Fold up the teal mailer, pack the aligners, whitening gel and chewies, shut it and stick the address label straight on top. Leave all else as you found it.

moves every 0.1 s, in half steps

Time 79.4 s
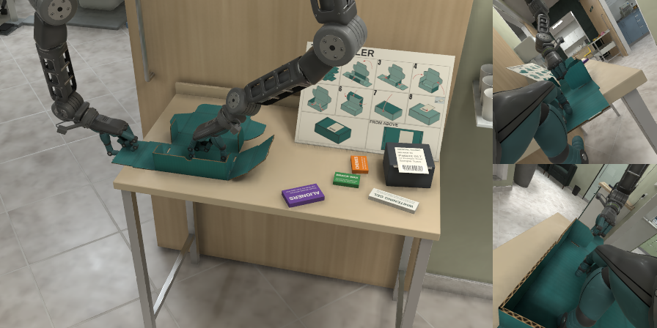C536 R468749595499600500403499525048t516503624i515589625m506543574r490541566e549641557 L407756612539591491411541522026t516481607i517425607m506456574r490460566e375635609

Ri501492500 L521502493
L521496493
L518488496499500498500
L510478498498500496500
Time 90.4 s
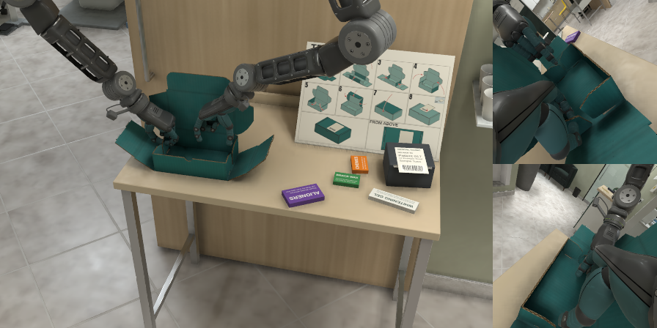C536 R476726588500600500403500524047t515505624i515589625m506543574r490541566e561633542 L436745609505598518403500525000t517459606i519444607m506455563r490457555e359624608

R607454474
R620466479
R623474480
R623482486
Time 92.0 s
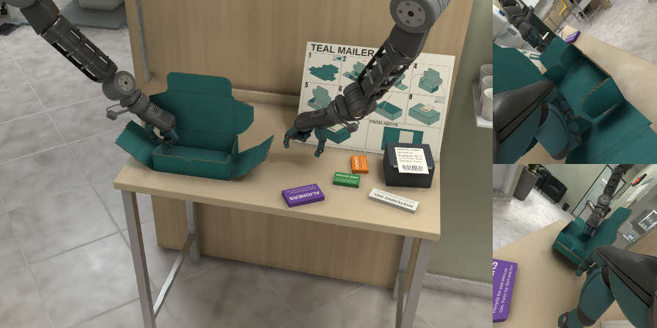C536 R534733583482598511405479523048t515504624i515590624m506543574r490541566e585612537 L436745609505598518403500525000t517459606i519444607m506455563r490457555e359624608

R505510498
hold
hold
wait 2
R500500496
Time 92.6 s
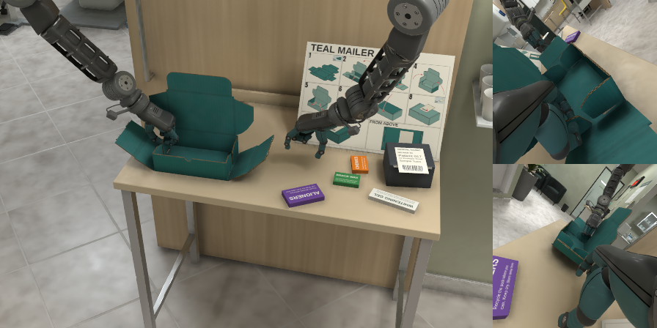C536 R534734583481598512405479523048t515504624i515590624m506543574r490541566e584613537 L436745609505598518403500525000t517459606i519444607m507455563r490457555e359624608

R499500494
hold
hold
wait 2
Rt501496500i501504501m500501509r500499503
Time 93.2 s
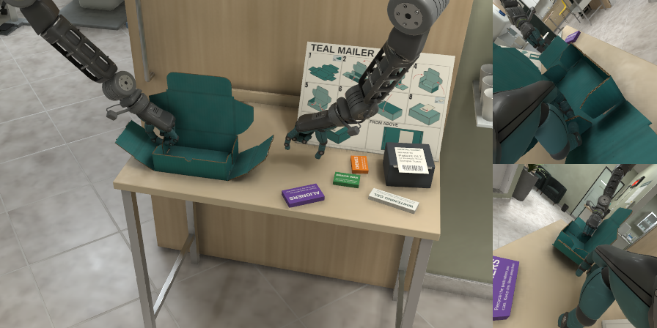C536 R534734583481598512405479523048t515504624i515590624m506543575r490540566e584613537 L436745609505598518403500525000t517459606i519444607m507455563r490457555e359624608

Rt500491500i503507502m499509529r500499521
Rt500486500i505513501m498536546r498523548
Rt500488499i505511499m498558538r497558550
Rm499551519r498559530
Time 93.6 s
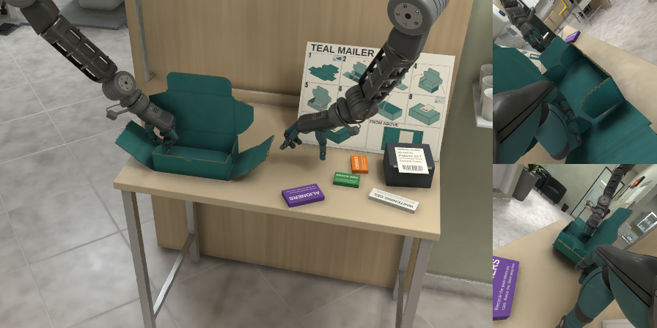C536 R534734583481598512405479523091t515489623i520603625m504588625r487577622e584613537 L436745609505598518403500525000t517459606i519444607m506455563r490457555e359624608

Ri501502499r500539507
Rt500499500m500510500r500518498
Rm500504500r500509499
hold
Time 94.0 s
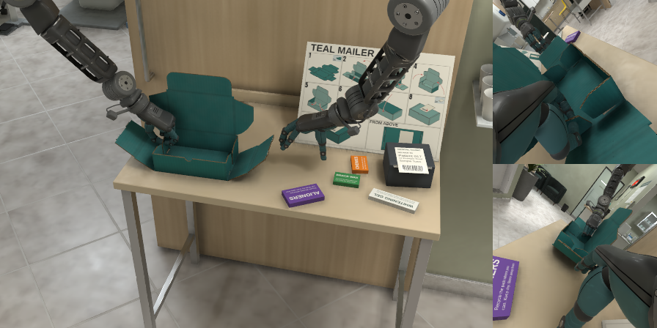C536 R534734583481598512405479523096t515488623i521601626m504606625r487606622e584613537 L436745609505598518403500525000t517459606i519444607m507455563r490457555e359624608

hold
R493500499t500501501i500502500r500497500
R483500501502500504500t500507502i500499500m500498500r500494500
R469498505501500508500t500504501m500495500r500496500
R461498507502500510500t500507501i500495500m500490500r500496500
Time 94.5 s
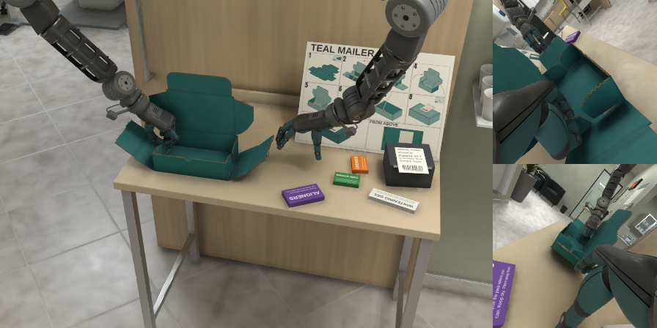C536 R531734583479597512406476523095t515492624i521600626m504604625r487601622e582614537 L436745609505598518403500525000t517459606i519444607m507455563r490457555e359624608

R454498510503500512500m500495500r500496500
R449500510503500512500i500496500m500495500r500496500
R447504509502500514500i500496500m500496500r500496500
R445508509502500514500t500506500i500496500m500495500r500496500
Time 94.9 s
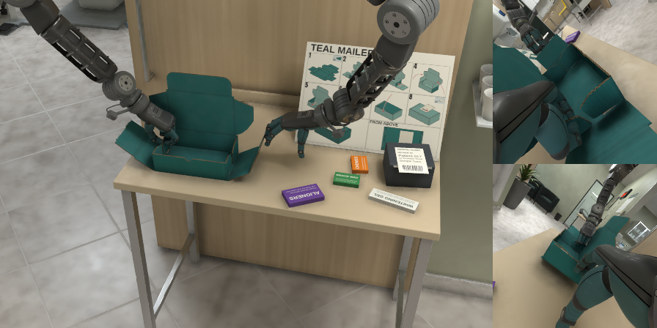C536 R521733586470594515408467522083t515497625i521595626m504595625r487597622e578619537 L436745609505598518403500525000t517459606i519445607m507455563r490457555e359624608

R445506509504500514500t500506499i500496500m500495500r500496500e474528510
R446500511505500515500t500507499i501496500m500495500r500496500
R448496510503500516500t500502500i501496500m500495500r500496500
R449492510504500518500t500504500i500496500m500495500r500490500e465524496
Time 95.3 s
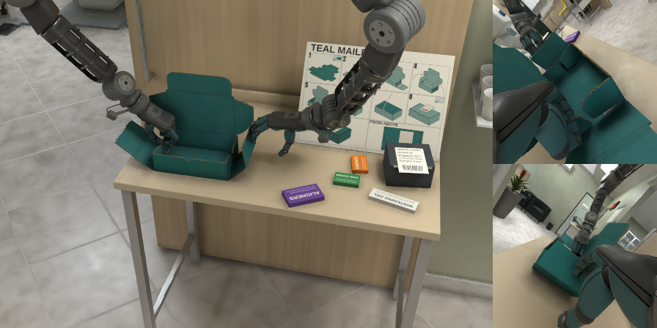C536 R509733589459589517413456521070t515504625i521589626m504589625r488592622e572624538 L436745609505598518403500525000t517459606i519445607m507455563r490457555e359624608

R451492509504500518500i500496500m500495500r500496500
R451496509503500516500t500509500i500496500m500495500r500496500
R452498511504500514500t500503500i500496500m500495500r500495500
R456502509503500512500t500508500i500495500m500495500r500495500
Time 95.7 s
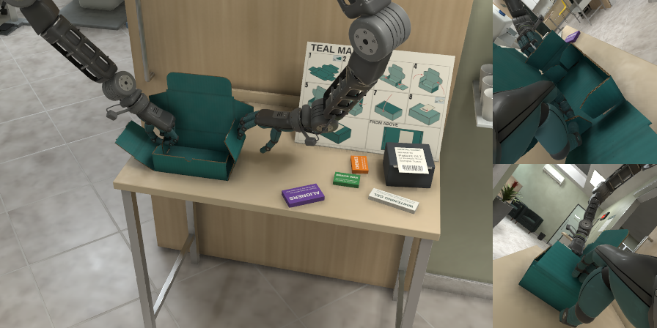C536 R499731591448583520419445520057t515511625i521583626m504583625r488585622e565629539 L436745609505598518403500525000t517459606i519445607m507455563r490457555e359624608

R459506507502500510500t500503500i500495500m500495500r500495500
R462508508501500506500t500503500i500495500m500495500r500495500e463522506
R464510508t500503500i500496500m500496500r500495500
R466510507498500496500t500504500i500497500m500497500r500496500
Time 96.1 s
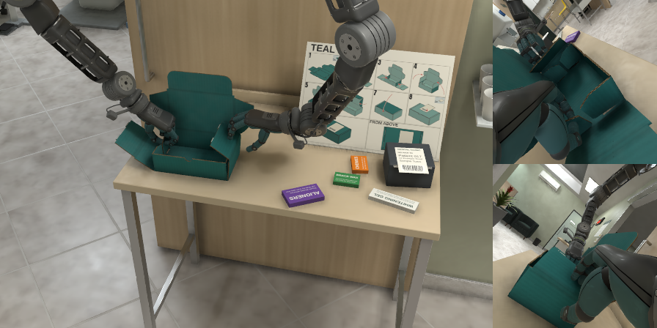C536 R491732593443580521422440519046t515515625i521575625m504577625r488578622e559633540 L436745609505598518403500525000t517459606i519445607m507455563r490457555e359624608

R470510507497500488500t500504500
R469510505495500480500t500505499i500498500m500498500r500498500
R473512503493500470500t501511498i500494499m500496499
R479514503492498462500t501510498i500493499m500496499r500498500
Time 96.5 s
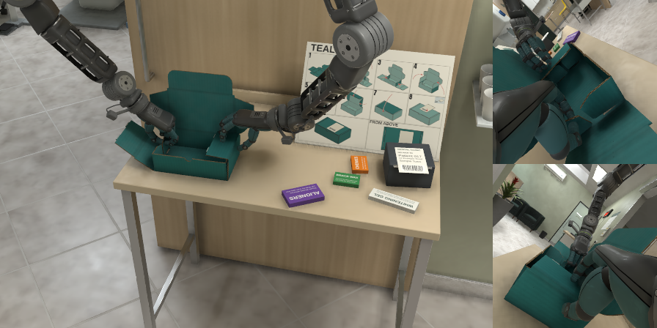C536 R485734595454587518415451520036t515522624i521571625m504573625r488575622e559633540 L436745609505598518403500525000t517459606i519445607m507455563r490457555e359624608

R484514503491498460500m500496500r500492500
R486514502491500460500t500496501i500503501m500500501r500498500e545492556
R487514501494502468500t500500501i500502501r500495500e544494574
R494510501496502477500t500505500i500500501e536494574
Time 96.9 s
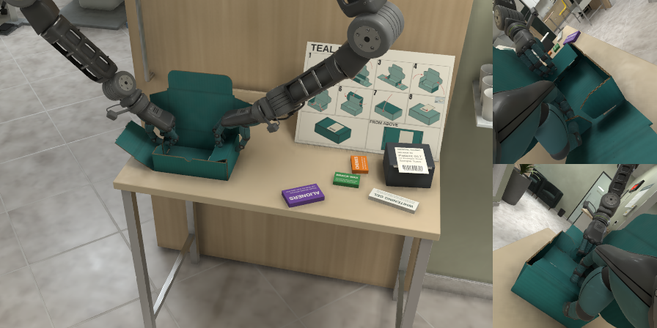C536 R483737595479597512405477522036t515520624i521571625m504572625r488570622e567631550 L436745609505598518403500525000t517459606i519445607m507455563r490457555e359624608

R497506497496500486500t500508499i500498500e519498546
R497506497498500490500t500508499i500496500m500498500r500497500
R495506498497500488500i500495499m500497499
R495508498497500488500t500505499i500497499
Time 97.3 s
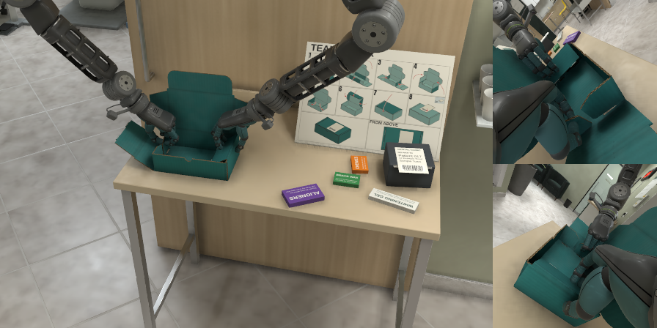C536 R483738595488599510404486522033t515522624i521569625m504570625r488566622e568632553 L436745609505598518403500525000t517459606i519444607m507455563r490457555e359624608

R495512498495500485500t501508498i500497499
R496518500494498476500t501510498
R497524499494500472500t501511498i500497500m500499500
R499526498495500478500t501511498
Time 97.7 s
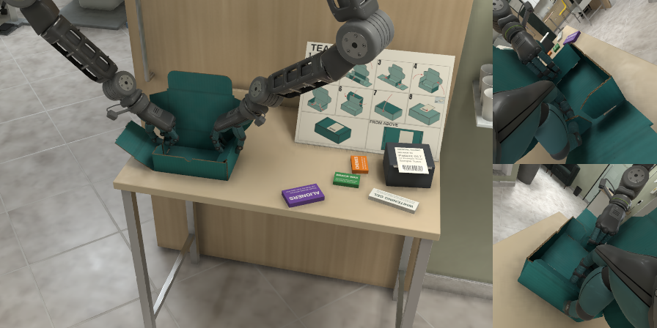C536 R483741595502600507403501522030t515524624i521567624m504569624r488566622e559635545 L436745609505598518403500525000t517459606i519444607m507455563r490457555e359624608

R502524495495500485500t501512498i500497500m500498500
R503522497498498490500t501514497i500496499r500499500
R502520495499498494500t501513497i500495499m500497499r500498500
R502516495t501514497i500494499
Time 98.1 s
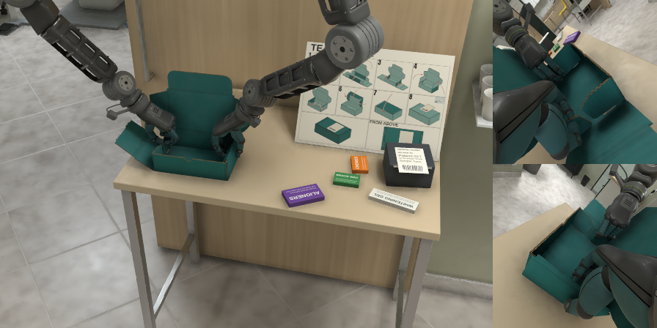C536 R484744595510599505403509522024t516527623i521565624m504567624r488565622e554636544 L436745609505598518403500525000t517459606i519444607m507455563r490457555e359624608

R504514494t501515496
R504512494t501516496i500494499m500498500
R504512494500498500500t501517496m500498500r500499500
R504512494t502517496i499493499m500497500
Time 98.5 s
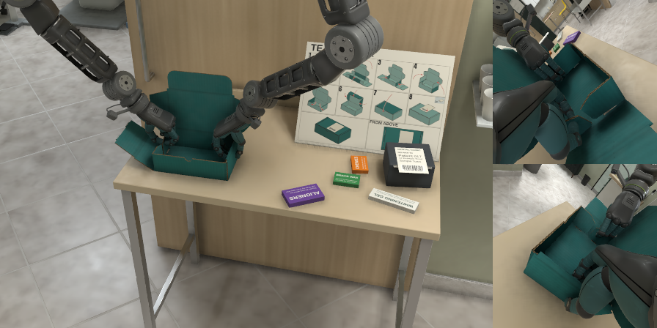C536 R485745595510599505403509521020t515529623i521563624m504564624r488563622e554636544 L436745609505598518403501525000t517459606i519444607m507455563r490457555e359624608

R504512494499498503500t502518495i499492499r500499500
R504512494t502519494i499490498m500496499r500498500
Rt502521493i500490497
R504510494500500500500t502521493i500489497m500496499r500498500
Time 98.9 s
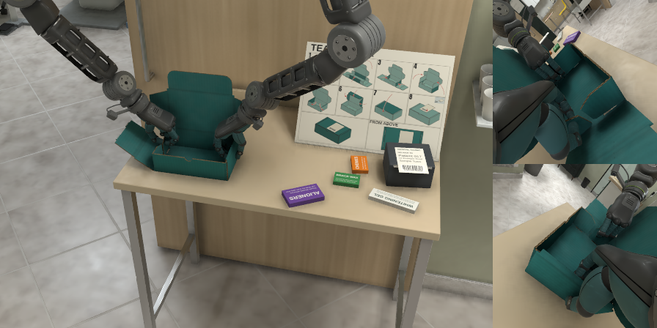C536 R485746595509599505402507521016t515531623i520562624m504562624r488562622e556636545 L436745609505598518403501525000t517459606i519444607m506455563r490457555e359624608

Rt503522493
R502510495t503522492i500488496m501496498
hold
Rt503523491i499487495m500495498
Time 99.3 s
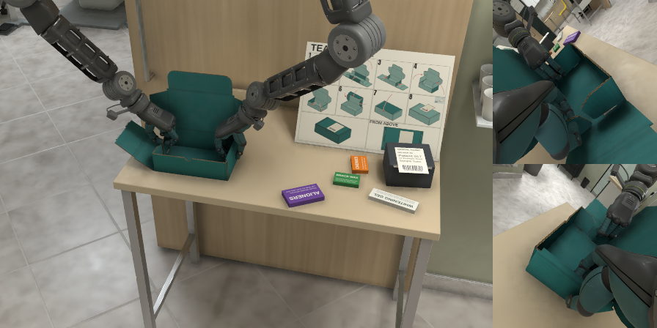C536 R485746595508599506402507521014t515533623i521562624m504562623r488561622e556636545 L436745609505598518403501525000t517459606i519444607m507455563r490457555e359624608

Rt503524490i499486495
hold
Rt503525490i500485495m501495498r500499499
Rt504526489
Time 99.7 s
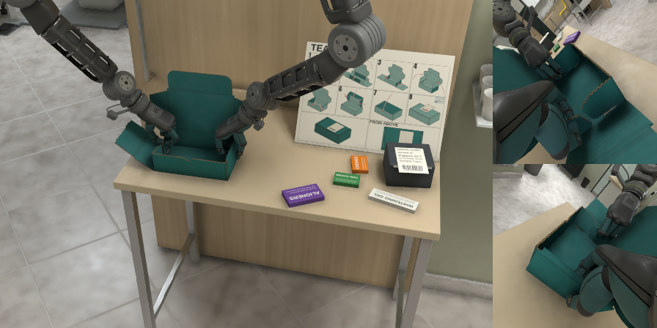C536 R486746595508599506402507521013t515534622i521561624m504561623r488561622e556636545 L436745609505598518403501525000t517459606i519444607m507455563r490457555e359624608

hold
Rt504527489i499484494m500494498
hold
hold
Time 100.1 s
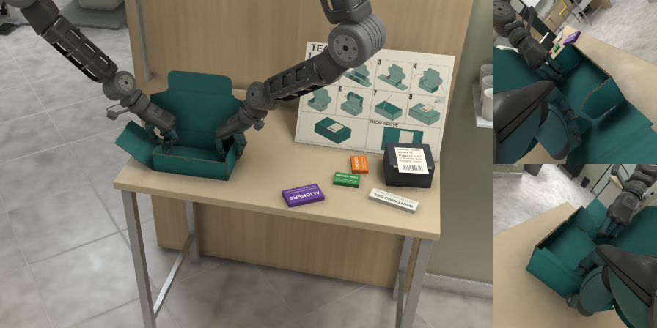C536 R486746595508599506402507521012t516534622i522561624m504561624r488560621e556636545 L436745609505598518403501525000t517459606i519444607m507455563r490457555e359624608

hold
hold
R496508495t502520492i499488495m500496498
Rt501507498i499496499m500499499
R494506496499500498500t500499500i500501500m500501500r500501500
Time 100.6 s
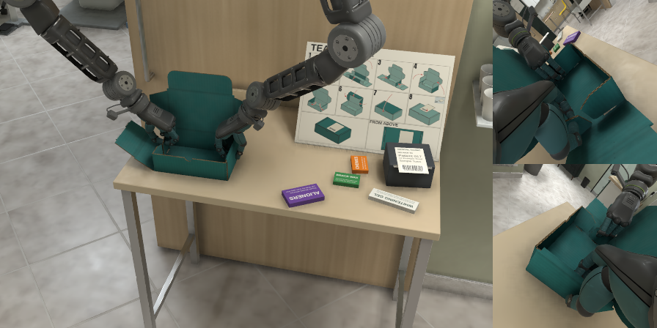C536 R485746595509599506402507521014t516532623i521561624m504561623r488560621e556636545 L436745609505598518403501525000t517459606i519444607m507455563r490457555e359624608

R492504497499502498500t500498500i500503500m500503500r500504500
R494504496499502498500t500501499i501501500m500501500r500502500
R497506497i500501500m500501500
R497506497498500496500t500498501i499504501m500503502
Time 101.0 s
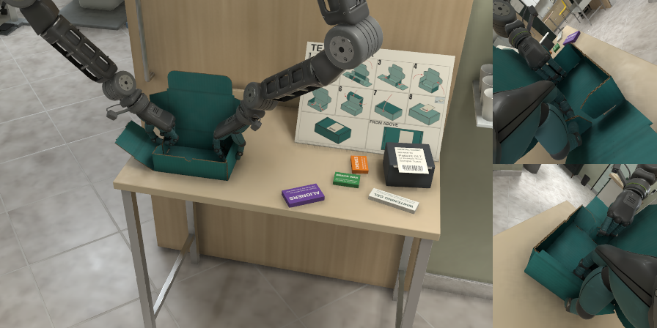C536 R484746595510599505403509522020t515528623i522563624m504563624r488563621e554637545 L436745609505598518403500525000t517459606i519445607m507455563r490457555e359624608

R497506497t501510499i499497500m500500501r500499500
R498506496t502523494i499489497m500496499
R503504497499500503500t504535486i499482493m500491496
Rm500493497
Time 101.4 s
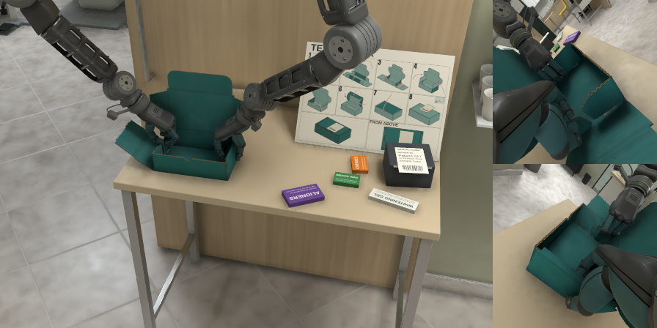C536 R485747595511599505403510522013t515533623i521561624m504561623r488562621e554637545 L436745609505598518403501525000t517459606i519444607m507455563r490457555e359624608

R497500497502498504500t504530487i499484494m500493498r500497500
R495498498502498504500m500493498
R498498501502498504500t504526489i499484494
R498498501500500504500i500483493m501492496r500495498
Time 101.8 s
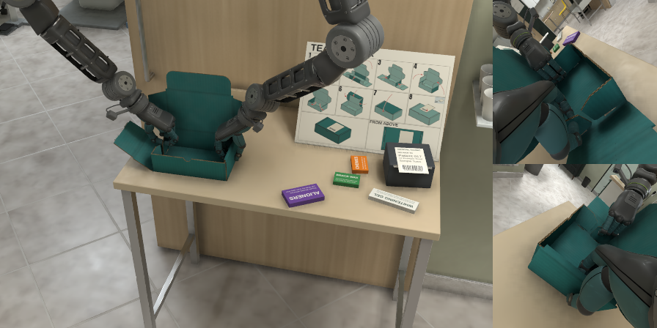C536 R485747594509599506402507520010t515536622i520561624m504561624r488560622e555637546 L436745608505598518403500525000t517459606i519444607m507455563r490457555e359624608

R498498501500500504500
R500498500
R499498498501500502500
R499500498501500502500
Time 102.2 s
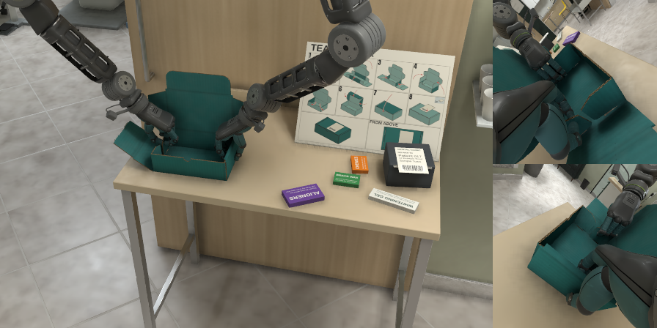C536 R485747595507600506402506520010t516536622i522560624m505560624r487559621e556636547 L436745608505598518403500525000t517459606i519444607m507455562r490457555e359624608

hold
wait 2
Lt502491496i502508496
Lt501500500i500501500
Lt500502500i500498500
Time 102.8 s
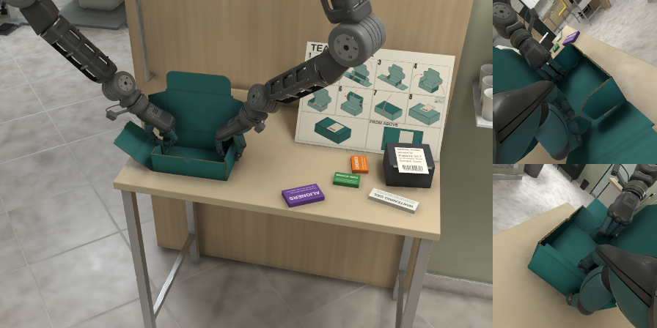C536 R485747595507600506402506520009t516536622i522560624m505560624r487559621e556636547 L436746608505598518403500525000t517460606i519445607m507455561r490457555e359624608

Lt500505501i499495500
Lt500505501i499495500
Lt500503501
Rt502525489i498481493m500490497r501496499
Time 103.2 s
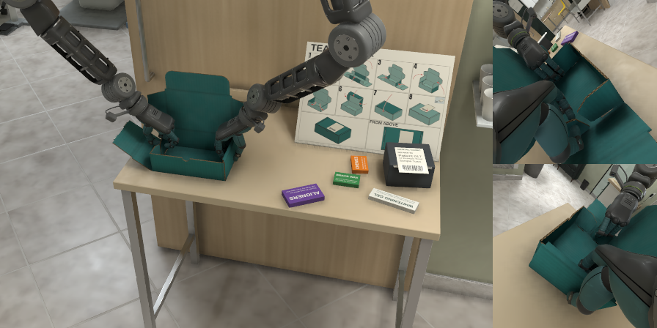C536 R485747594507600506402505520007t516538622i522560624m505560624r487559621e556636547 L435746608504598518403500525003t517465607i518440607m507455561r490457555e359625608

hold
Lt500506500i499496500m500501503r500501504
Lt500508500m500501509r500501505
Lt500506500m500503511r500500506
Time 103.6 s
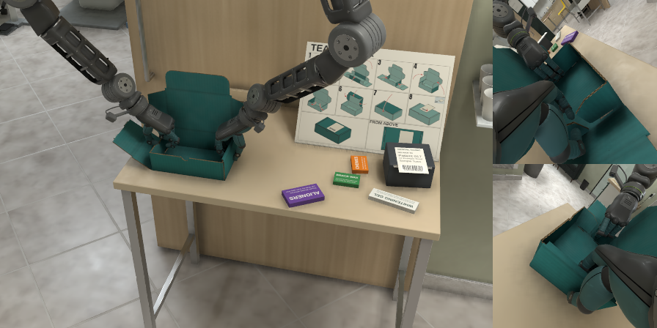C536 R485747594507600506402505520006t515539622i521560625m504559625r488558621e556636547 L435746608505598518403500525010t517471607i518436607m507456566r490458560e360625608

R500500500 Lt501501499m499500513r500501506
Lm499498510r500501505
Ri499481491r500496498 Lt500499500m499498508
Lm500500501
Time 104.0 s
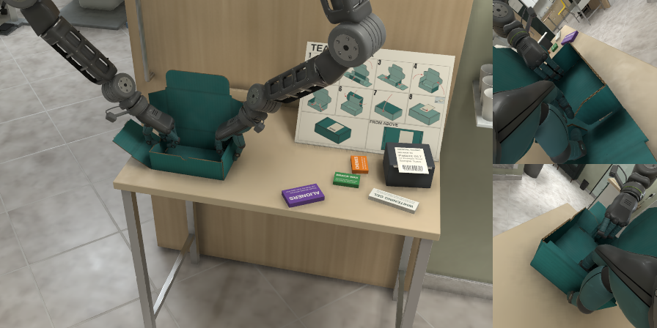C536 R485747594507600506402505520005t516539622i523560625m504559625r488557621e556636547 L435747608504598518403500525010t518471606i518435607m506456579r490459564e360625608

L501500502m500500498r500500503
L503492501
L503478501m500500498r500501503
L504464498t500498499i500501500m500501498r500501500
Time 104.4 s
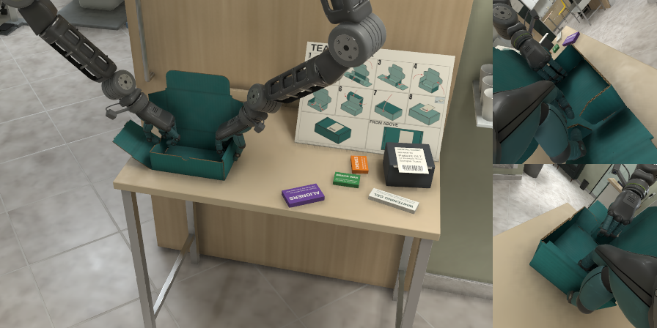C536 R485747594507600506402505521005t516539622i524559625m504558624r488557620e556636547 L435743608505598518403500525010t517471607i518435607m506456575r490460567e358624606

L505450496502500499500t501495498i501504499m500500497r500500498
L519446483505500498500t500496500i500504501m500500499r500500499
L537452466508498499500t500497501i500504501
L559464447512498497500i500504501r500500501
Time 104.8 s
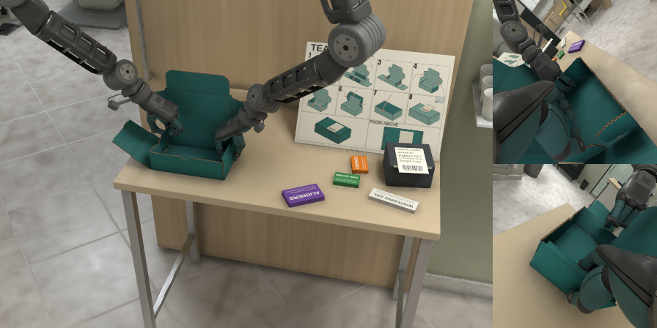C536 R485747594507600506402505520005t516539622i524559625m504558624r488557620e556636547 L441733603506597522403500524004t518466607i518440608m506456574r490460566e357618591

L579474432515498495500t500498500i501505500
L592482426517498494500t500498500i501506500
L599492427516498491500t500497500i501506500
L604502438513498485500i501506499
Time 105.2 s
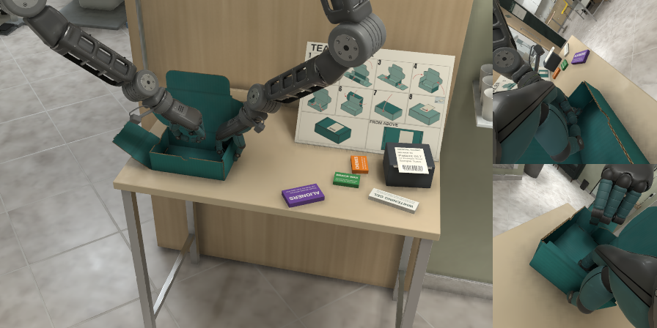C536 R485747594507600506402505520005t516539622i524559625m504558624r488557620e556636547 L460730588511594533403503523000t518464607i519446609m506456574r490460566e372617570

L602510449510500482500t500497500i500504499
L587512461506500484500t500497499
L562510472503500488500t500496500
L535508484t500495500
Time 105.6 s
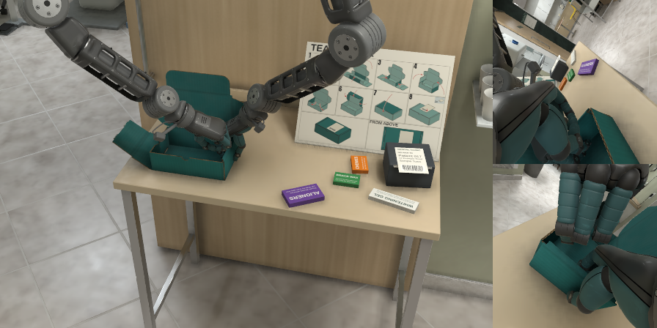C536 R485747594507600506402505520005t516539622i524559624m504558624r488557620e556636547 L477732581520591537403512523000t518461607i519448608m506456574r490460566e383623569

L515504493t500499499
Lt501498498i501503498m500500498r500500498
Ri496481491m500491495r501497499 Lm500500497r500500497
Lm500500497r500500497
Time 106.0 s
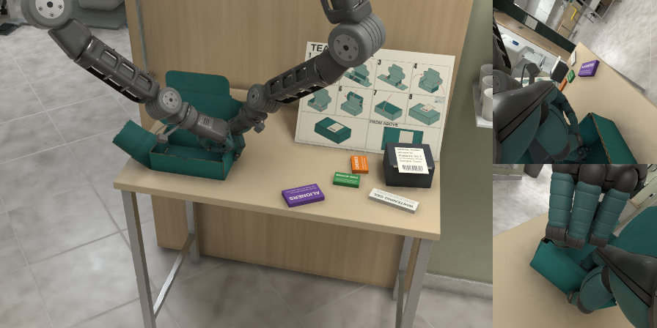C536 R485747594507600506402505520005t515539622i520559624m504558624r488557620e556636547 L478732581520591537403512523000t518460606i520449608m506456572r490460564e385624569

Rt502523490 Lt500498499m500500497r500500497
L498502501500502500500m500500497r500499498
L496504502r500499498
L496508502500504500500
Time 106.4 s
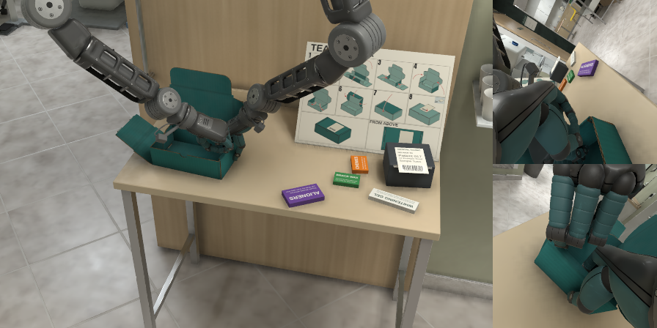C536 R485747594507600506402505520004t515539622i517559624m504558624r488556620e556636547 L478733581520591537404512524000t518460606i520449608m506456568r490459561e384625570

Ri503481492r500499500 L496512500
L496518500
L498520501
L498522501i500502499
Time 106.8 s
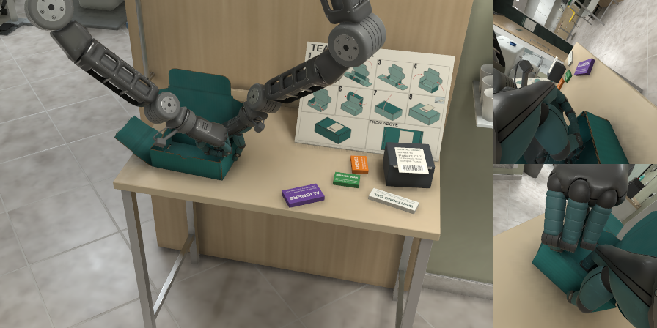C536 R485747594507600506402505521004t516539622i521559625m504557624r488556620e556636547 L477736581521591536404512525000t518460606i520449607m506456568r490459561e385627573

Rt500523489 L496522502e502516528
Rt500524489i498478490m501490496 L491526504500502500500t500498499e502518530
L489530505i500501501e504516524
L488532503e508514518
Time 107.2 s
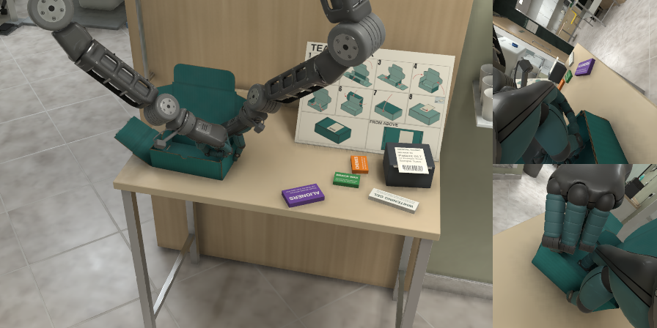C536 R485747595507600506402505521004t517539622i525558625m505557624r488556620e556636547 L477737581523590536404514526000t518461605i520449604m506456568r490459561e384629577

Li500501502e510514513
Lt500499500
L490528502
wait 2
L488528503
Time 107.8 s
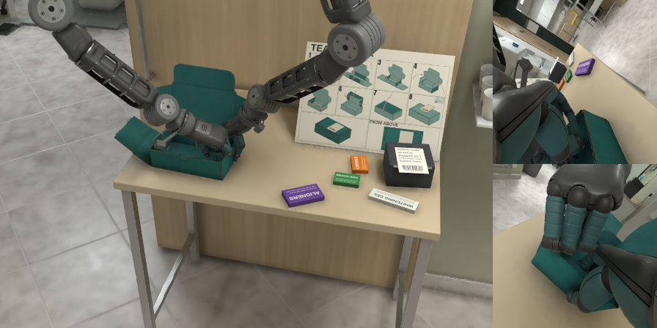C536 R485747595507600506402505521004t517539622i525558625m505557624r488555620e556636547 L477738581523591535404515526000t518461604i520449604m506456568r490459561e384629577

L488530503
R501500497 L488532503
R501504497 L488534503
R501506497i494477489
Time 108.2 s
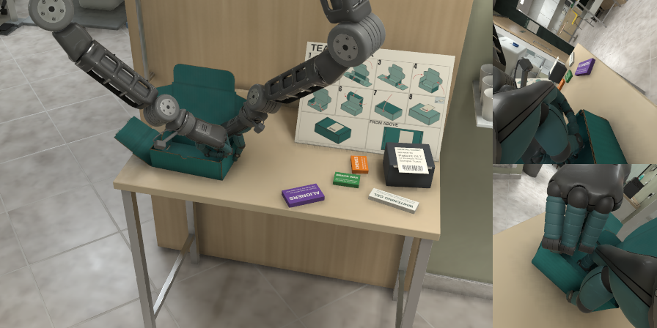C536 R485747595507600506402505521004t517539622i525558625m505557624r488555620e556636547 L477738581523591535404515525000t518461604i520449603m506456568r490459561e384629578

R501508497 L486534504t500498501
hold
R502508499
hold
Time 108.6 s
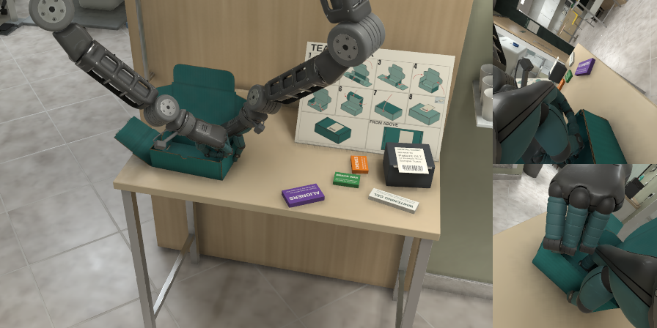C536 R485748595506600506402505521003t516539622i523558625m505556624r488555620e556636548 L477738582524591535404515525000t518462605i520450602m506456568r490459561e384630578

R502508499
hold
hold
hold
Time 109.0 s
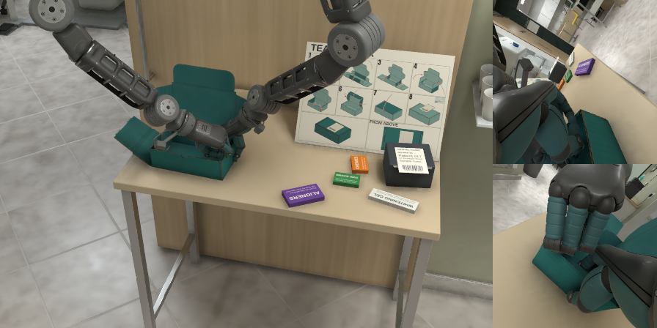C536 R485748595506600506402505521003t516539622i523558625m505556624r488555620e556636548 L477738582524591535404515525000t518462605i520450602m506456568r490459561e384630578

L487526501
L489520500
L495506498
Rt500522491i497481492m500492496r500500501 L497490497i500502503
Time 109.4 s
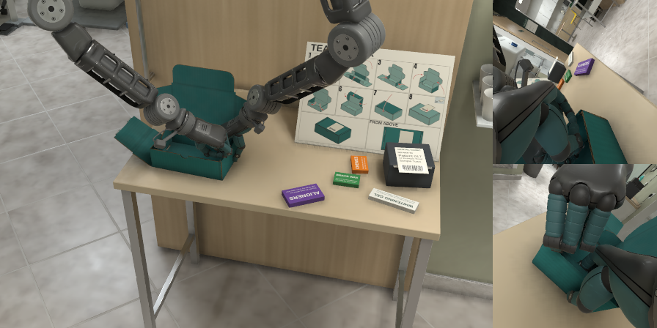C536 R485748595506600506402505521003t516539622i523558625m505556624r488555620e556637548 L477737581522591535404513526000t518461606i520449606m506456568r490459561e384629577

Rt499516494i497484493m500494497r500501501 L494474501500500504500t500499500i500499503m500500501r500500501
R499506498500500500500t499511497i498489496m500496498 L485460507498500505500t500503500i499493502m500500502r500501503
R499504498500502500500t500504499i499496499m500499500r500500499 L456460520493500510500t500506500i498489501r500501505
R499502498501504502500t501500499i501501500m500501500r500500499 L429466532486502513500t500504500i499493500m500500502
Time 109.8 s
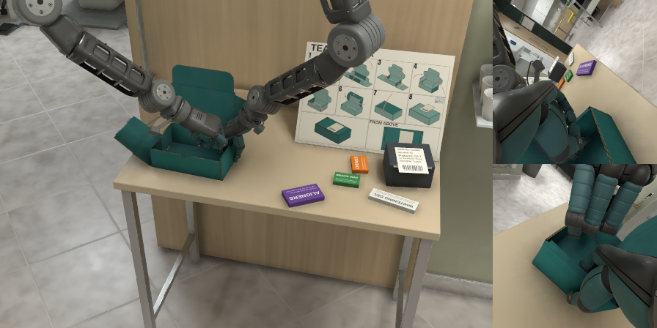C536 R485748594506600506403505522006t515537623i522559625m504557624r488556620e556637547 L471730584517593532404509526001t517465606i518441608m506456570r490460565e379623571

R499500498t501498499i501503500m500503500r500503500 L405472543481502517500t500509502i499491500m500500502
R499496498501504502500t500501500i501500500m501500500r500501500 L392478549478502519500t500506500i499494500m500500502e430460516
R497494499502504504500t500499500i501502500m500502500r500502500 L386482549477500517500t500508501i499492500m500500502e424464536
R497490499500504504500t500492501i500508500m500508500r500509500 L385484552480500514500t500505499m500500503e418468561
